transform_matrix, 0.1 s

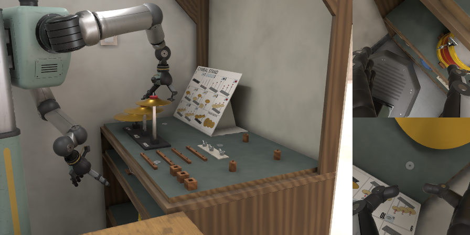R 631 -65 931, -1 0 -100, -38 93 0, 37, tips 0 -28 128, 23 103 129, 0 26 131, -23 102 129. L 208 -81 650, 53 15 -83, 37 -93 6, 126, tips 0 76 145, 23 -74 147, 0 -74 147, -23 -74 147. Base. Camera -444 -1301 1254, 66 71 -24, 73 -69 -1
right matrix: -0.927 -0.376 -0.008 0.631 -0.376 0.927 -0.004 -0.065 0.009 -0.001 -1.000 0.931; gripper: 0.037; thumb: 0.000 -0.028 0.128; index: 0.023 0.103 0.129; middle: 0.000 0.026 0.131; ring: -0.023 0.102 0.129
left matrix: 0.762 0.366 0.534 0.208 0.339 -0.928 0.153 -0.081 0.552 0.064 -0.831 0.650; gripper: 0.126; thumb: 0.000 0.076 0.145; index: 0.023 -0.074 0.147; middle: 0.000 -0.074 0.147; ring: -0.023 -0.074 0.147
base: 0.000 0.000 0.000

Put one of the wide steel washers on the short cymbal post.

right matrix: -0.936 -0.351 -0.004 0.638 -0.351 0.936 -0.009 -0.070 0.007 -0.008 -1.000 0.889; index: 0.023 0.102 0.129; middle: 0.000 0.027 0.131; ring: -0.023 0.103 0.128
left matrix: 0.762 0.366 0.534 0.207 0.338 -0.928 0.153 -0.081 0.552 0.064 -0.831 0.650
